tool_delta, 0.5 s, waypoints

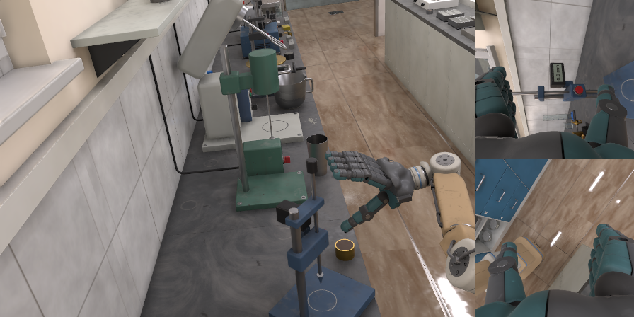R 1121 700 1015, -34 90 27, 83 16 53, 156, tips 0 -96 181, 43 93 184, 14 93 184, -14 93 184, -43 93 184. L 178 675 990, -99 13 -4, 12 99 7, 156, tips 0 105 176, 43 -104 178, 14 -104 178, -14 -104 178, -43 -104 178. Camera 1007, -7 47 88, 99 14 0

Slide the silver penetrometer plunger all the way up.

R499500500 L510511471500500500500t500512491i500490492m500490492r500490492l500490492
